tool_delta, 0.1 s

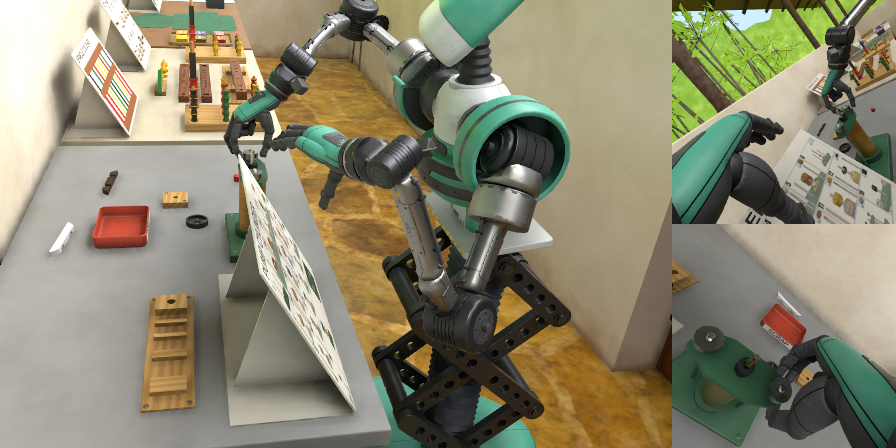R -150 526 1331, 1 100 0, -96 1 -26, 36, tips 15 21 124, 24 72 125, 7 72 125, -9 40 65, -21 40 58. L -19 418 983, -40 80 45, 53 60 -59, 96, tips 15 12 123, 21 -106 124, 4 -106 125, -13 -107 122, -28 -104 102. Base. Camera 1536, 3 46 89, 100 -7 0

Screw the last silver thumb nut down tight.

R501501499499501453499t500500500i500500500m500500500r500500501l500500501 L500500500 B500500500
